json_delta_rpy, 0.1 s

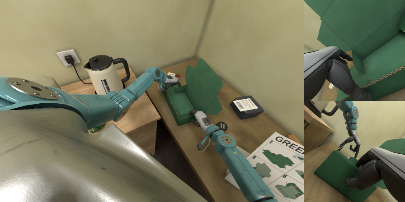R 498 77 60, 33 48 -81, 46 67 58, 13, tips 15 27 124, 15 68 125, 6 43 74. L 602 278 68, 16 -7 -98, -89 42 -17, 70, tips 15 10 122, 15 -107 123, 6 -43 74. Base. Head 38 53. Camera 91 45 665, 47 37 -80, 62 -78 0

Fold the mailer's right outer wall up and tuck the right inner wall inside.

{"right": {"grip": 0.00, "thumb": {"thumb_x": -0.4, "thumb_y": 2.9, "thumb_z": -1.0}, "index": {"index_x": 0.1, "index_y": -2.0, "index_z": -0.4}, "middle": {"middle_x": 0.0, "middle_y": 0.0, "middle_z": -1.5}}, "left": {"grip": 0.58}}
